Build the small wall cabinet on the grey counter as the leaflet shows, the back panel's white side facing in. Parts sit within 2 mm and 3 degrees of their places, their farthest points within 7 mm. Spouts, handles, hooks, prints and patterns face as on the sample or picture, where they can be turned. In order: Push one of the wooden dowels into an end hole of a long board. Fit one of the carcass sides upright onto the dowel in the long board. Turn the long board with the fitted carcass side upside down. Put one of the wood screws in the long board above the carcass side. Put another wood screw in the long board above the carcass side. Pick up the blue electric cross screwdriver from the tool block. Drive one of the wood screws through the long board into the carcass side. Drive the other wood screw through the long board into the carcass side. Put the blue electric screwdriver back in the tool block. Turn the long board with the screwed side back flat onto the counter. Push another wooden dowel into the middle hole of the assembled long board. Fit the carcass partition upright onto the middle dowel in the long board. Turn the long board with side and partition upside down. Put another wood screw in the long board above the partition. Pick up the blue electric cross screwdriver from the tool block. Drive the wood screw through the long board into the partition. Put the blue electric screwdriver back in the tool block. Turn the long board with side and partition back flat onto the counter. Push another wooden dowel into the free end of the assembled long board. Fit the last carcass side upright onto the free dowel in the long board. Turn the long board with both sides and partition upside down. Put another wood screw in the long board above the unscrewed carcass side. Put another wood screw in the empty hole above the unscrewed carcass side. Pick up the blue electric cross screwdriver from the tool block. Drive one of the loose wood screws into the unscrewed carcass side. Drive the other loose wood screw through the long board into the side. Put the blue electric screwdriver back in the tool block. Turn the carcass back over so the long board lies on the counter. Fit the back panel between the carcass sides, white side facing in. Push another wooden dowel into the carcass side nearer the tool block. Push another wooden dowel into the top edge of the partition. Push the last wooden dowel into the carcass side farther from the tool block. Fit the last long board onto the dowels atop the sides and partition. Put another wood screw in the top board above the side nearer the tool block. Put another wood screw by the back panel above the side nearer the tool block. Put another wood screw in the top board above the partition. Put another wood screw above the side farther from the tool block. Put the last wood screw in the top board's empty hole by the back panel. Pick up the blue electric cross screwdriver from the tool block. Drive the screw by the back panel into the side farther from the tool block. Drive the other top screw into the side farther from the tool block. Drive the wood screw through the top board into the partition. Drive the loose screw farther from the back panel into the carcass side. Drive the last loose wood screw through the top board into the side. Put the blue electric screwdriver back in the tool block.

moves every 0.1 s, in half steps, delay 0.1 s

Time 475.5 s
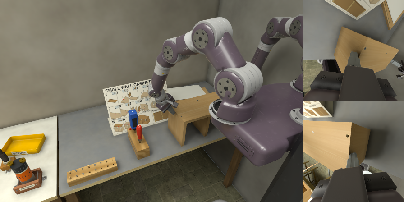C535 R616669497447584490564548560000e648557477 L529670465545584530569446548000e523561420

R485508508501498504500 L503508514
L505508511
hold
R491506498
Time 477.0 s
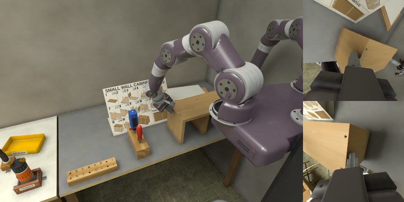C535 R616669501445583490563548561000e649559478 L526670468547583531568444548000e521563420

R510484498 L494484491
R505490497 L497490495
R502496500
hold
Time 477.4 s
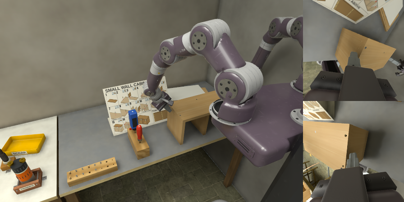C535 R618666501445583491563548561000e650556477 L524668467546583531568444548000e520561419

hold
hold
L501498496
hold
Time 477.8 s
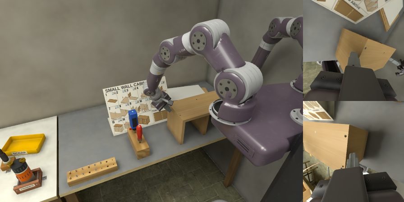C535 R618667501445583490563548561000e650556477 L524668467546583531568444548000e520561419

hold
hold
R502490500 L500490498
R504484499 L497484497
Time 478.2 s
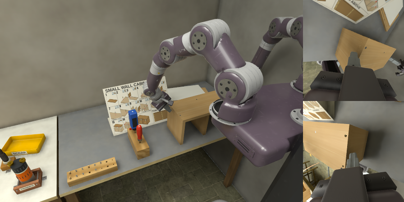C535 R618666501445583490563548561000e650556477 L524668467546583531568444548000e520561419

R503488497 L497488495
R503494497
L501498498
hold
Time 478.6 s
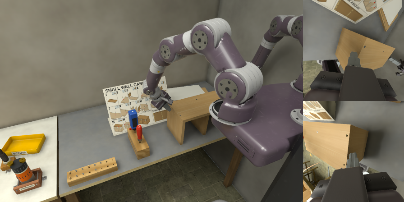C535 R619664501445583490563548561000e651555477 L523666466546583531568444548000e520559418

R501496498 L500496498500500502520
R507478496500502498500 L495482489
R517456494498506492500 L490470476
R531440484495514481500 L480472453497502505500
